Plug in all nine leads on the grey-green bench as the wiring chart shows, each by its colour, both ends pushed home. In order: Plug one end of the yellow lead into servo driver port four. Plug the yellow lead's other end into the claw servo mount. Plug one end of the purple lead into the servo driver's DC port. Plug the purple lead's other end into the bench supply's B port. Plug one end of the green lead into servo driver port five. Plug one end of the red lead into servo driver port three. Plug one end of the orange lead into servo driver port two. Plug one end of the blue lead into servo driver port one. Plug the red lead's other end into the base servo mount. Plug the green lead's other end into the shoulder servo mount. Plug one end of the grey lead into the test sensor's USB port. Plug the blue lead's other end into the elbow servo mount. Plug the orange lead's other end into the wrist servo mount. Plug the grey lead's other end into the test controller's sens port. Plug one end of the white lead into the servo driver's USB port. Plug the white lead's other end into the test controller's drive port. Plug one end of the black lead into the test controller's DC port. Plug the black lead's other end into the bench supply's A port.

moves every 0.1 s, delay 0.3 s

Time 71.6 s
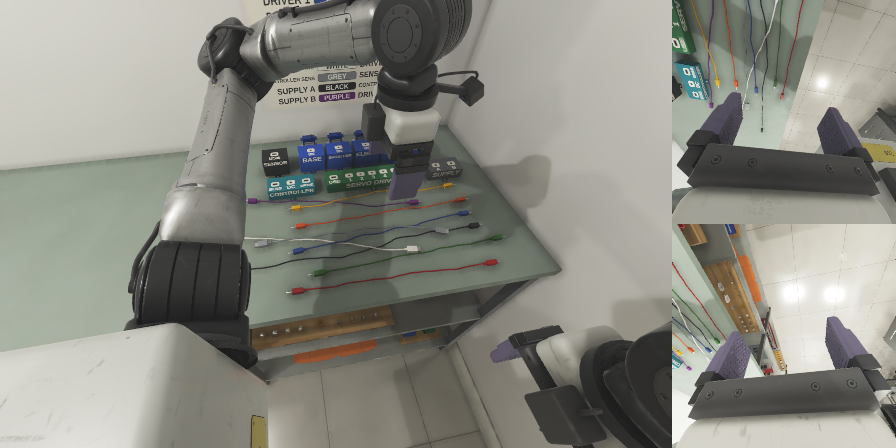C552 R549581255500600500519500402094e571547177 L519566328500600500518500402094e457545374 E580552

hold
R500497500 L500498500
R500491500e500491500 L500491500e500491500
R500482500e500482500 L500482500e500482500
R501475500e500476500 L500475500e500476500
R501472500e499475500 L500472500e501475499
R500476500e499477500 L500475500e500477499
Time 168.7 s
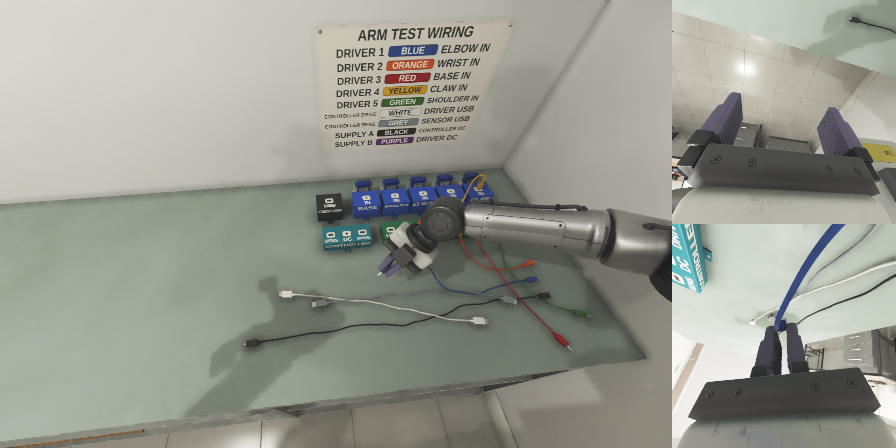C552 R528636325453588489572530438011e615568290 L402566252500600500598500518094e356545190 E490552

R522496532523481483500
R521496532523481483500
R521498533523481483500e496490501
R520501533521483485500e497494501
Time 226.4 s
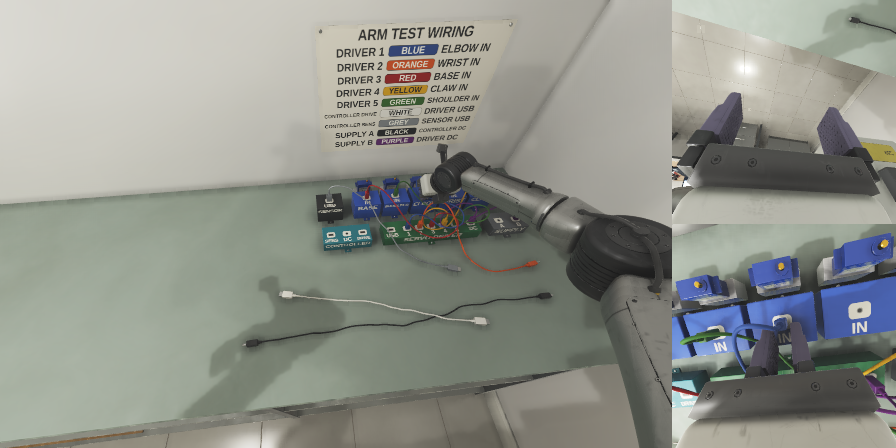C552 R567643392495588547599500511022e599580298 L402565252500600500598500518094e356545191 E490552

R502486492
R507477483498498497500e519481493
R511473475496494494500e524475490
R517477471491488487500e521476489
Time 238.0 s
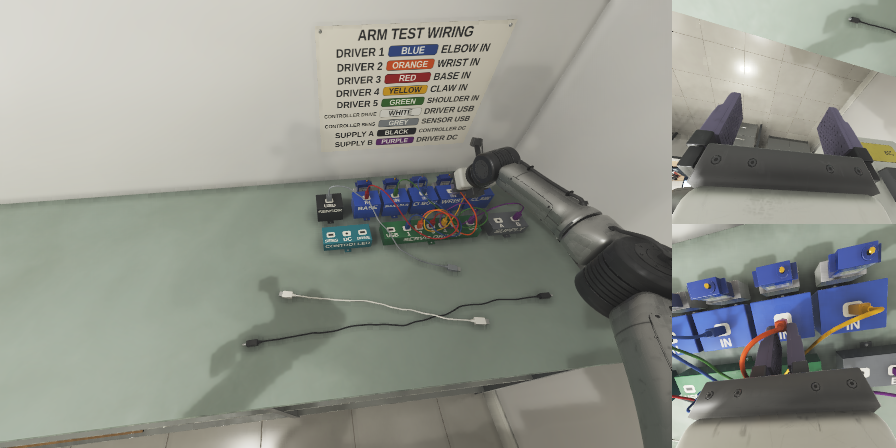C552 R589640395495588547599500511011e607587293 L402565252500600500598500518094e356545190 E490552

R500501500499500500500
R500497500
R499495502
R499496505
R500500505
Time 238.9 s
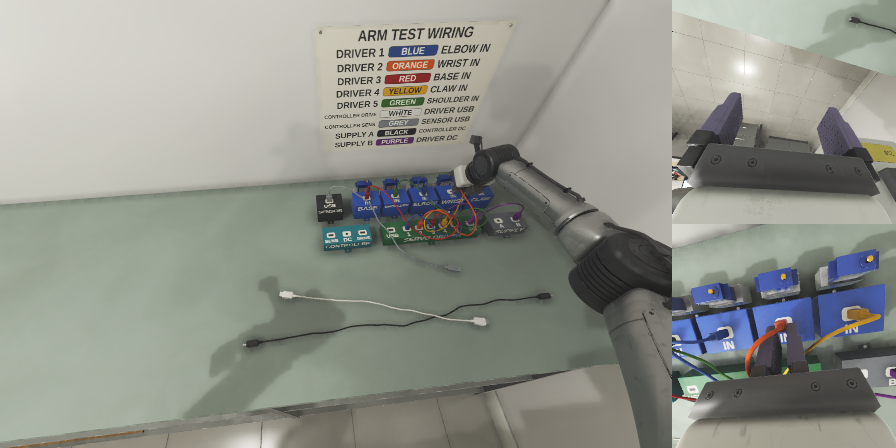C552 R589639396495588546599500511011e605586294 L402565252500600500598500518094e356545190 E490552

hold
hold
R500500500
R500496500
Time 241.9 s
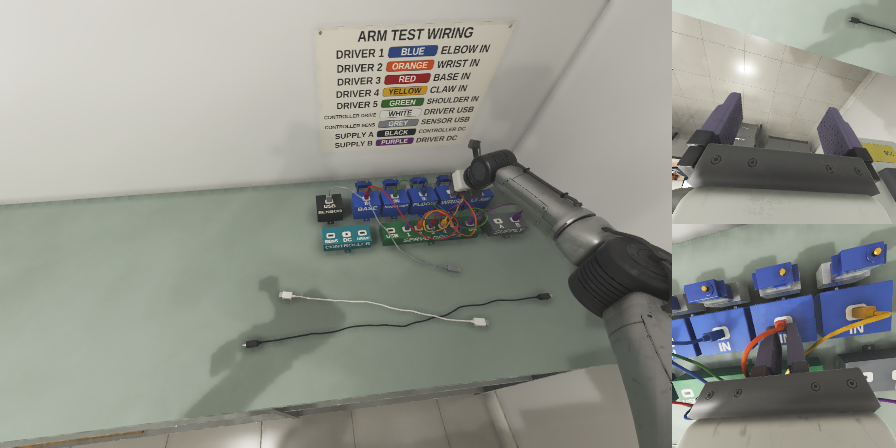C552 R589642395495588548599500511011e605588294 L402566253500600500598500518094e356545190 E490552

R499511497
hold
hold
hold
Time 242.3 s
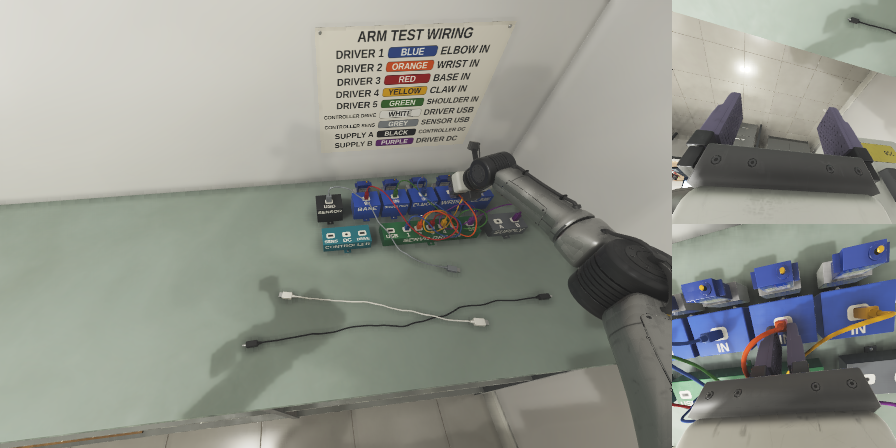C552 R589643395495588548599500511011e605589293 L402566253500600500598500518094e356545190 E490552

R499503497
R499501496498500500511
R499500497
R499500497
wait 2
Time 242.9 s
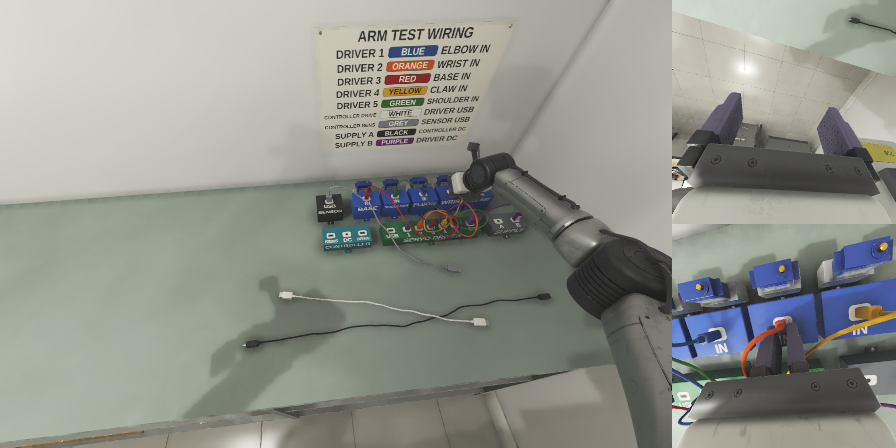C552 R589644395495588548599500511011e605589293 L402566253500600500598500518094e356545190 E490552

hold
R501498500
R501493497
R500486491499499499500
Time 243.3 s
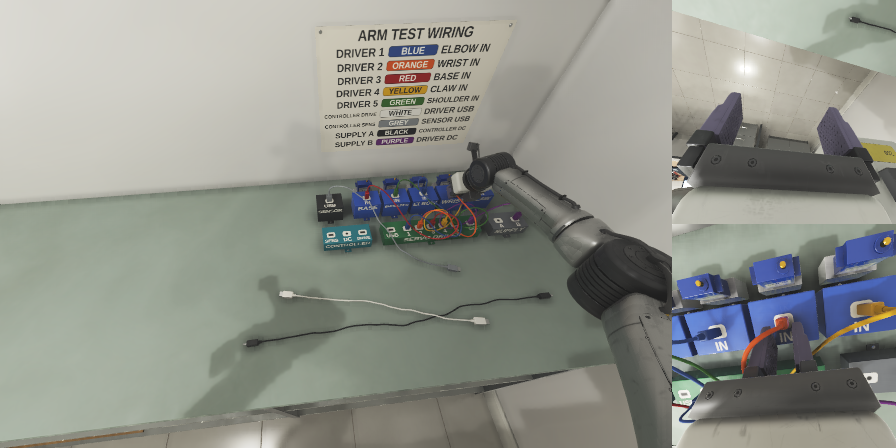C552 R589644395495588547599500511022e605589294 L402565252500600500598500518094e356545190 E490552

R499478483496497496500
R496473476492493493506e518479493
R492477471486488488500
R488486469480484484500
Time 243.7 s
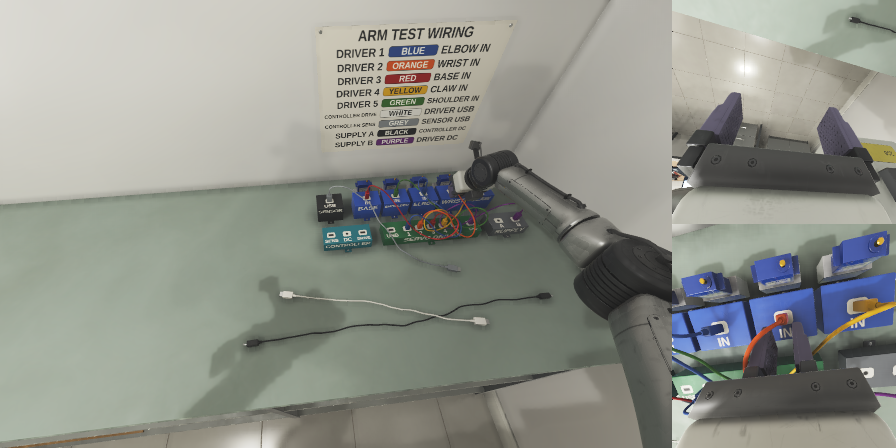C552 R589641393495589546599500511022e608588292 L402566252500600500598500518094e356545190 E490552

R484494469477482482500
R483498469477481481500
R483500469477481481500
R483501470477482481500
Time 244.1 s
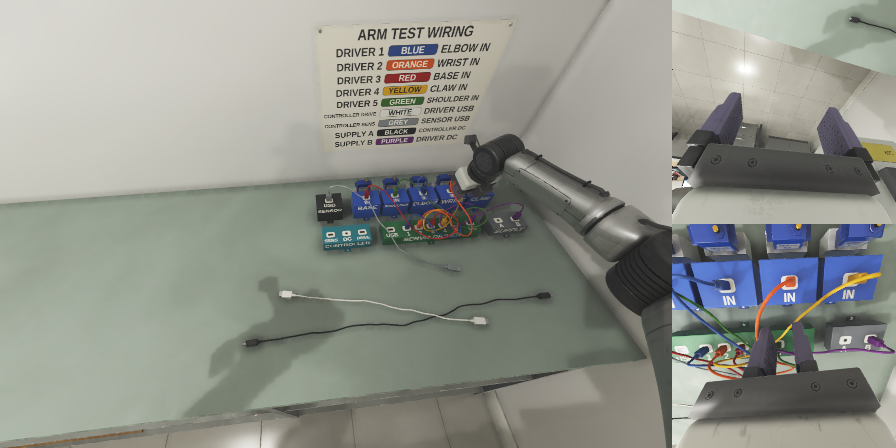C552 R587632382504595530595488527027e612579291 L402565252500600500598500518094e356545190 E490552

R483503470476482481500
R482504471476481481500e475496511
R482504471477481480500e474496511
R483504472477481480500e473497511
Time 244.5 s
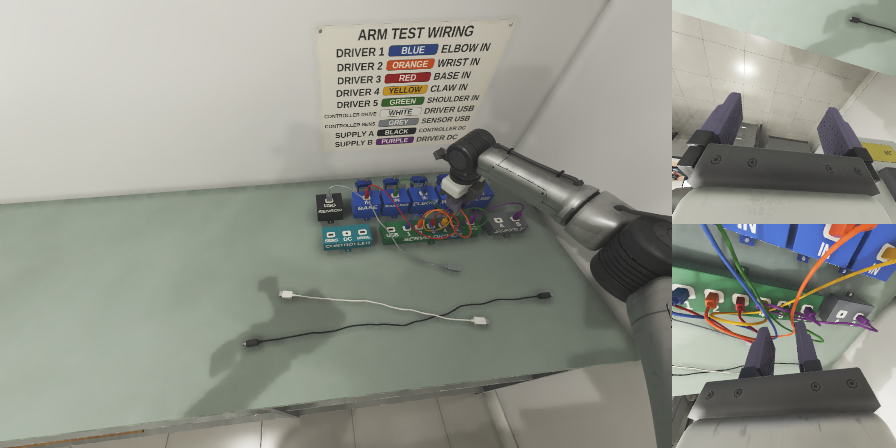C552 R580631369526597503580477556028e605577296 L402565252500600500598500518094e356545190 E490552

R483506472477482481500e472496511
R484507473477482482500e469490511
R485507474479483483500e468486510
R488510476482486485500e472493508
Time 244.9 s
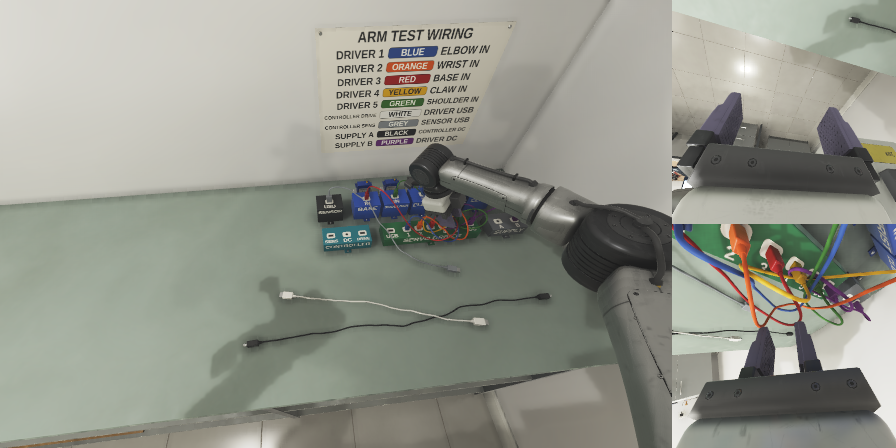C552 R573634358553583484555481581028e595576300 L402566252500600500598500518094e356545190 E490552

R493518478488491490500e484504504
R500521482494496495500e497510500
R504517488
R505512495
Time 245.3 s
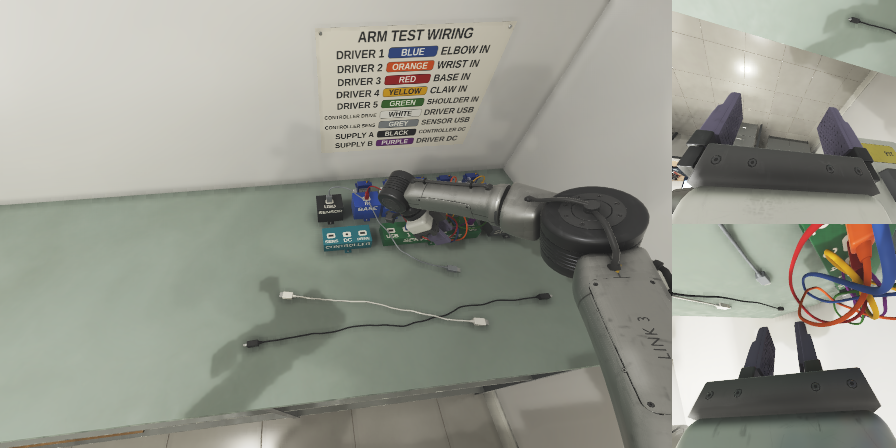C552 R568637347575562478531496595028e583572304 L402566253500600500598500518094e356545190 E490552

R503507499
R501503500
R500501500
hold
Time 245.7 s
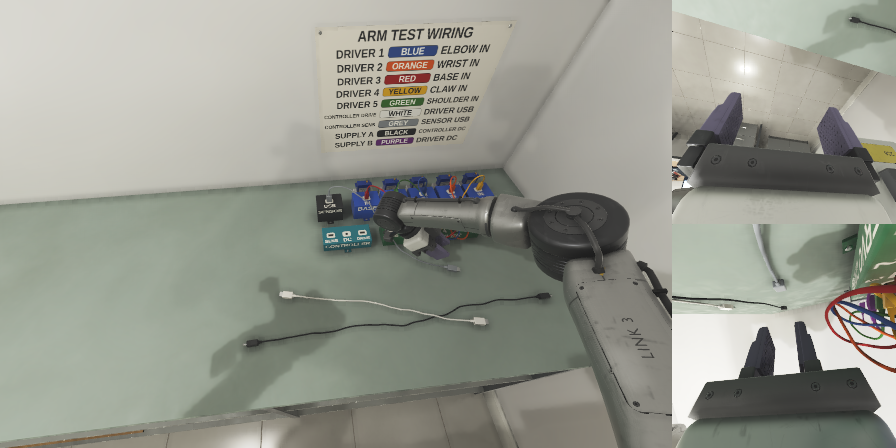C552 R568644342579557478527500596028e583576304 L402566252500600500598500518094e356545190 E490552

hold
R508501498499499498500
R516502495499498496500
R525509492498496493500
R527517492498495491500
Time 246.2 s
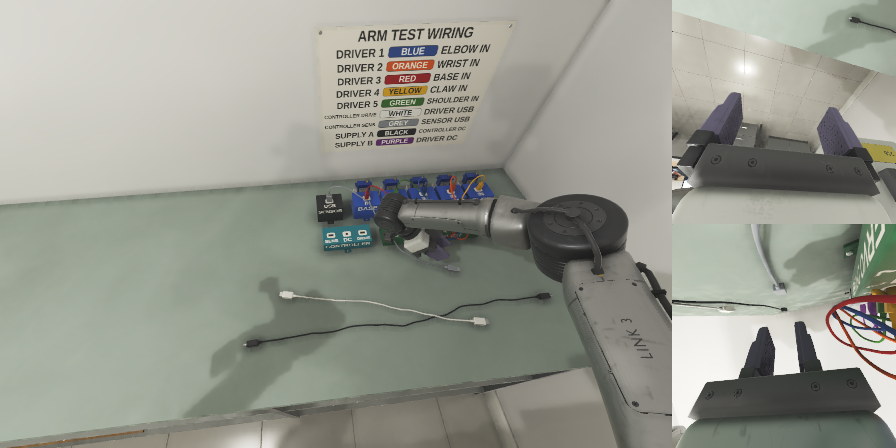C552 R569645341579557478528500596028e583576304 L402566252500600500598500518094e356545190 E490552

R519525494498496493500
R507526497
R500520500
R498512500
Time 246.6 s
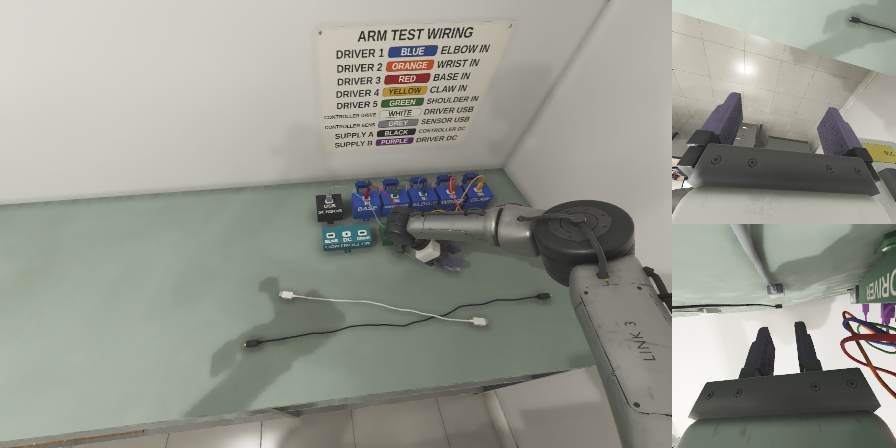C552 R578649339585548481522500598028e587578303 L402566252500600500598500518094e356545190 E490552

R499506500500500500500
R500503500
hold
hold
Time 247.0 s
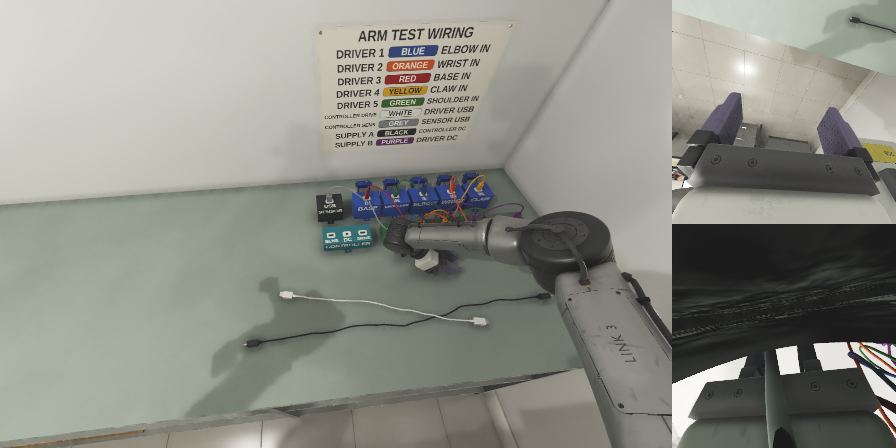C552 R579657338586547481521500598028e585584302 L402566252500600500598500518094e356545190 E490552

R500500500500500500472
hold
hold
hold
hold
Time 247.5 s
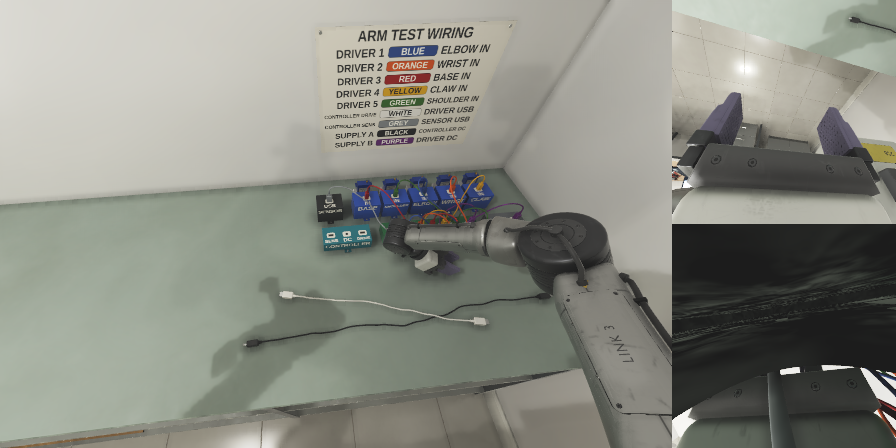C552 R579657338586547481521500598027e585584302 L402566252500600500598500518094e356545190 E490552

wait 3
R500492500
R499481500e503485502
R495466500501501501500
R488458498504503503500
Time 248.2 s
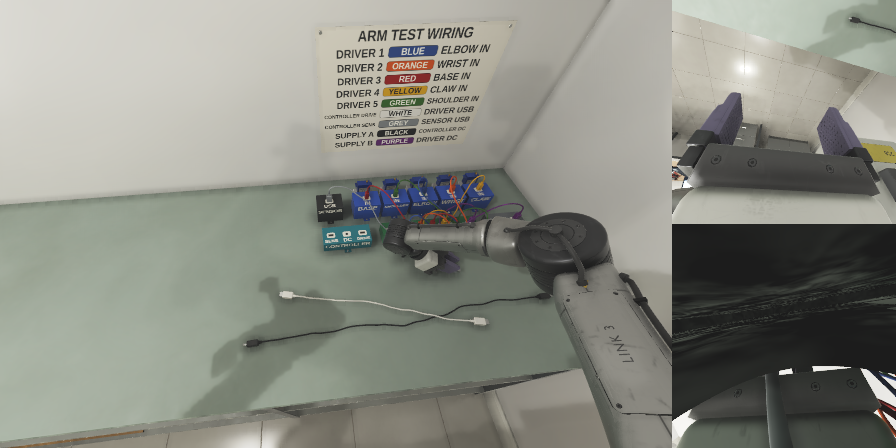C552 R579657338586547481521500598016e585584302 L402566252500600500598500518094e356545190 E490552

R473460493510509509500
R459470489517514515500e506474499 Le500500501
R450483487521517519500e502476499
R447492488522518520500e501483499
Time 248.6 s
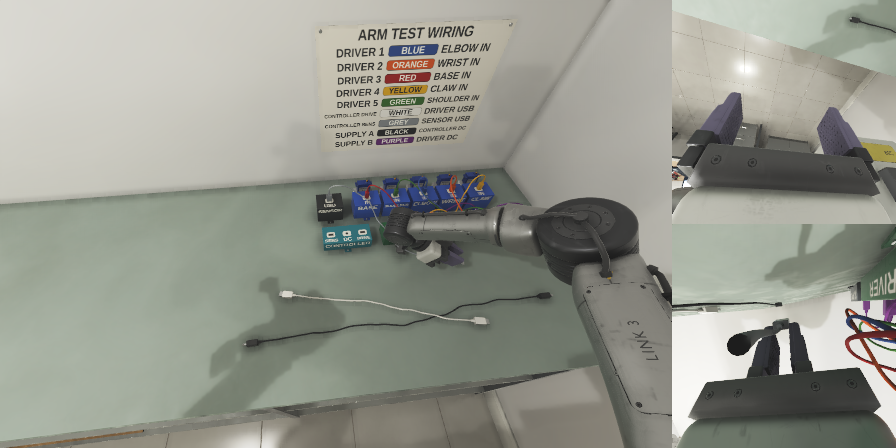C552 R577645338585549481523498597016e588575303 L402565252500600500598500518094e356545190 E490552

R447498489522518521500e502493499
R446500491523518521500
R446503493523518521500
R445504496523518521500
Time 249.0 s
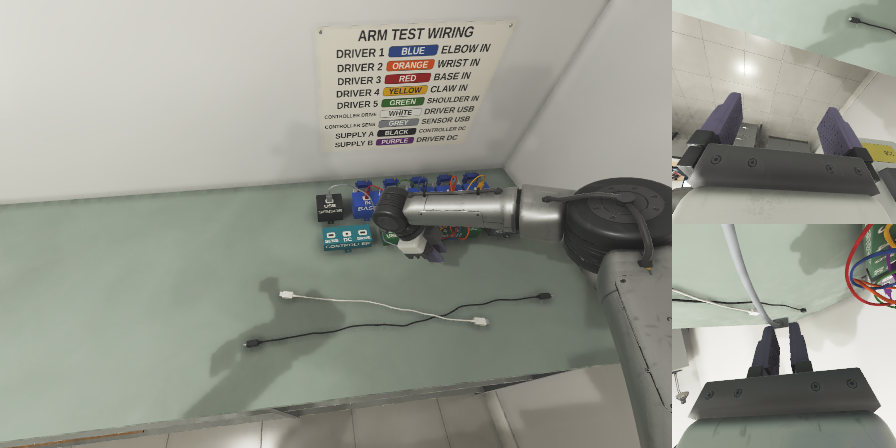C552 R558636333566573482545481587016e589566302 L402566252500600500598500518094e356545190 E490552

R445504499523518522500
R444502503523518522500
R445500509523518522500
R447498516523518521500
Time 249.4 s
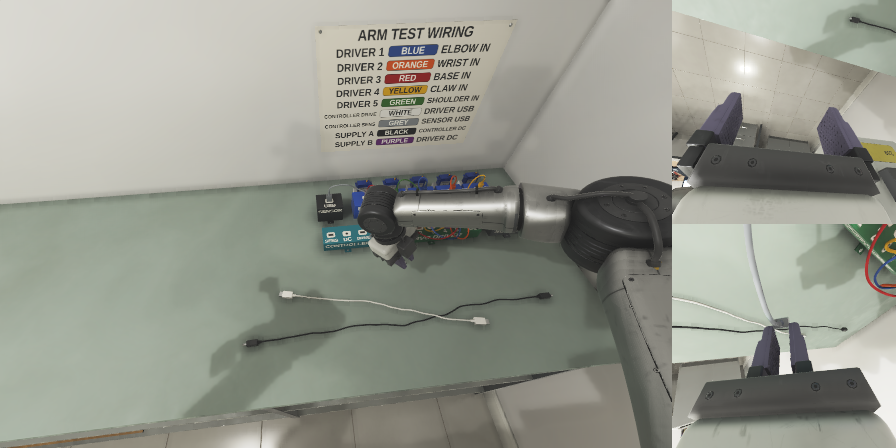C552 R536636330539592496572473564016e589567302 L402565252500600500598500518094e356545191 E490552

R452494525523518521500
R457491533522517520500
R463492541519514517500
R469498544515510513500
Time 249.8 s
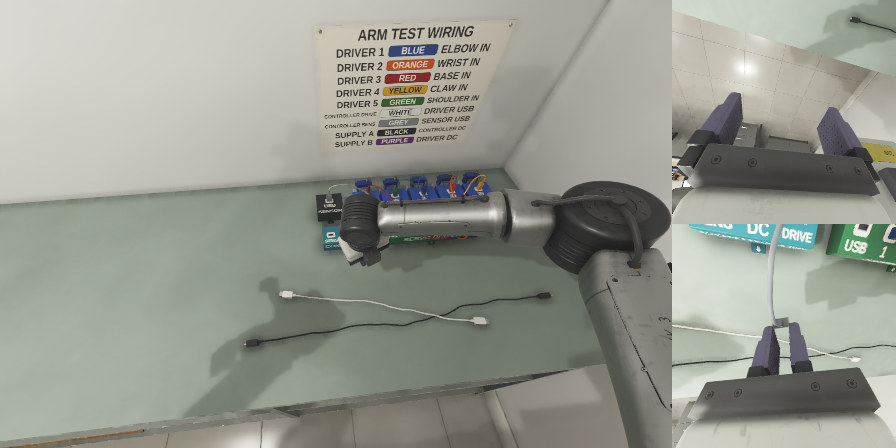C552 R514636333512597520592481535016e585570303 L402565252500600500598500518094e356545191 E490552

R479510538509506507500
R488519527504502503500e481513502
R495521516e487510501
R498516509
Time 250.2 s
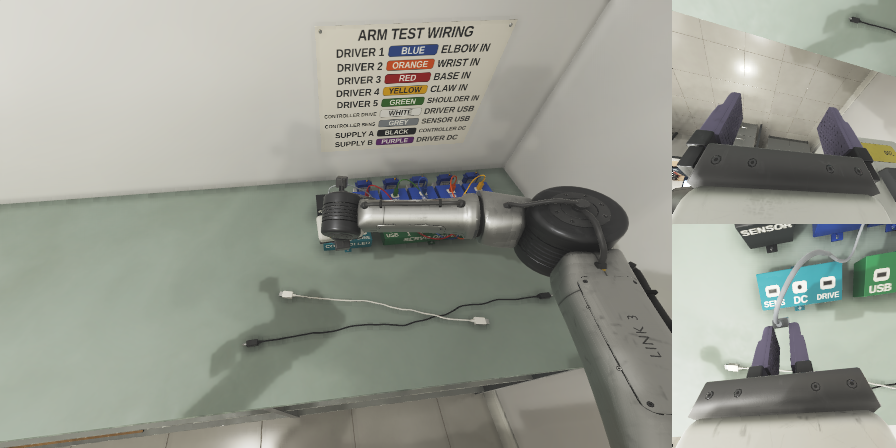C552 R497633351496589546599499512016e575575305 L402565252500600500598500518094e356545191 E490552

R500510504
hold
R500501500
hold
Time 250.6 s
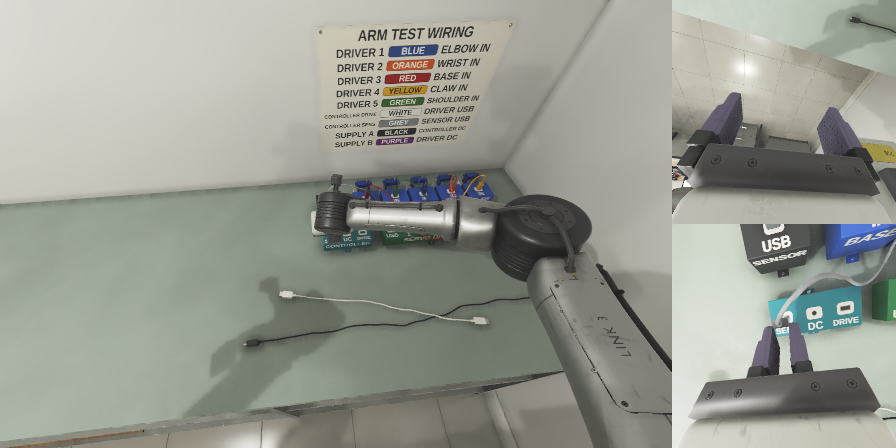C552 R495640356495588547599500511016e571578305 L402566252500600500598500518094e356545191 E490552

hold
R500505500
R500510500
R500513500
R500512500
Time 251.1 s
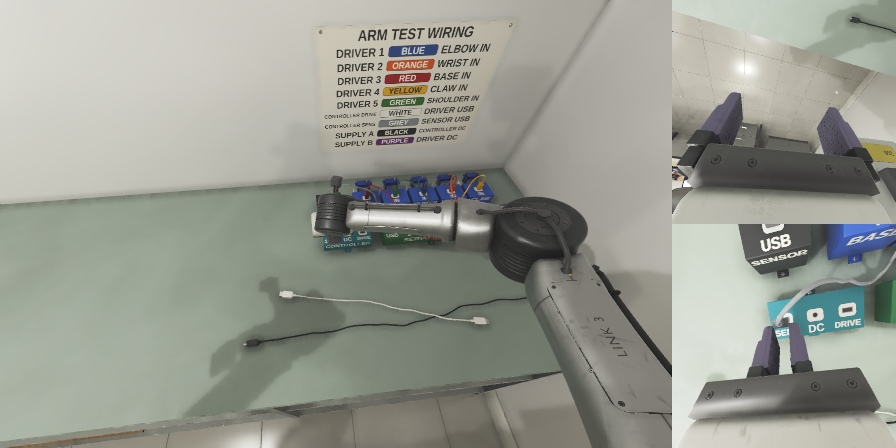C552 R495641357495588547599500511016e571579305 L402566252500600500598500518094e356545191 E490552

R500510500
R499507500
R499507500
R500508500
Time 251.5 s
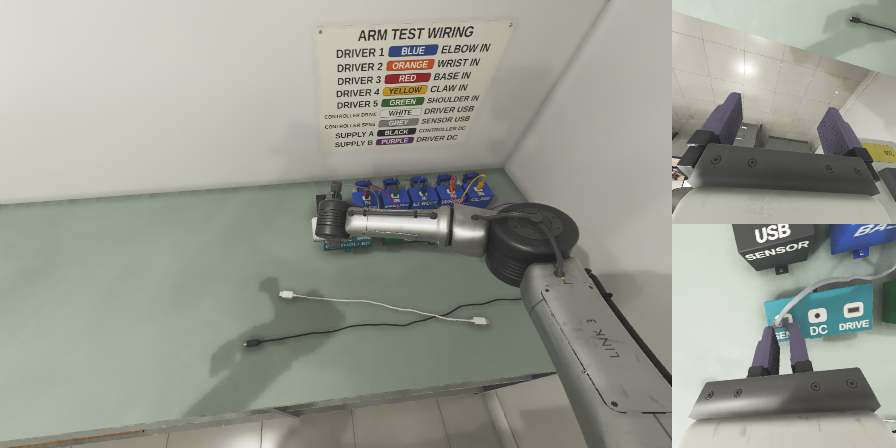C552 R495646357495588547599500511016e570582305 L402566252500600500598500518094e356545191 E490552

hold
R500505500
hold
hold
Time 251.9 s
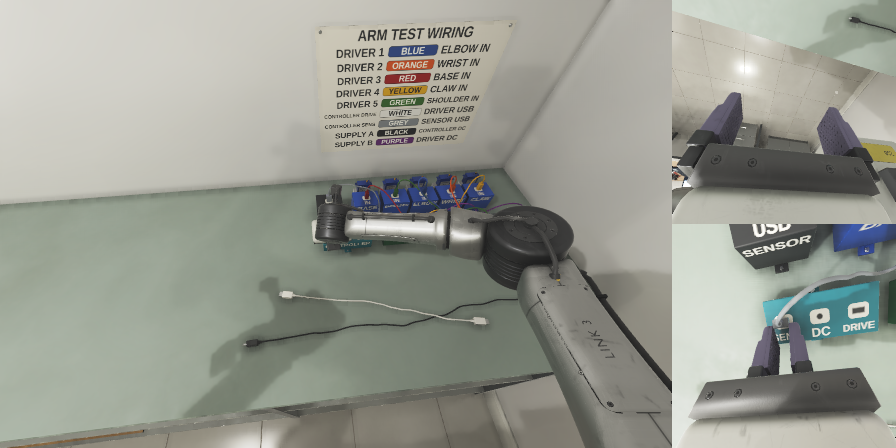C552 R495648357495588548599500511016e570584305 L402566252500600500598500518094e356545190 E490552

R500505499
hold
R500507499
R500509498
R500510498
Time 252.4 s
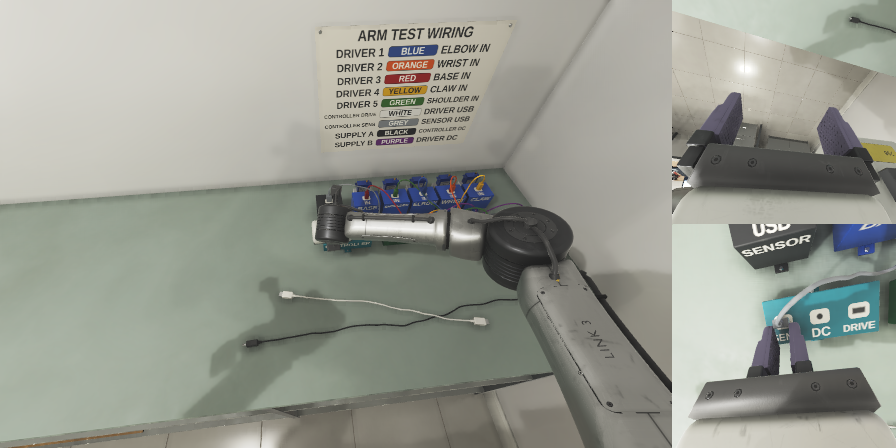C552 R495649357495588548599500511016e570584305 L402566252500600500598500518094e356546190 E490552

R500511498
R500510498
hold
hold
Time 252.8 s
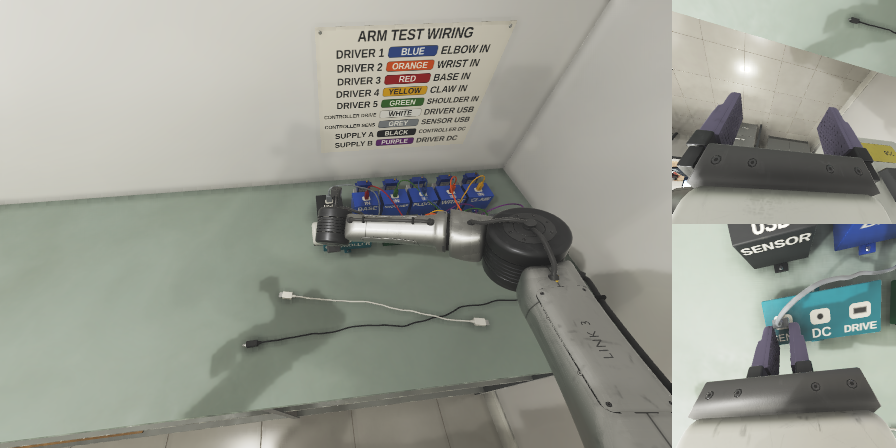C552 R495650357495587548599500511016e570584305 L402566253500600500598500518094e356546190 E490552

R500504498
R500501498498500500511
hold
hold
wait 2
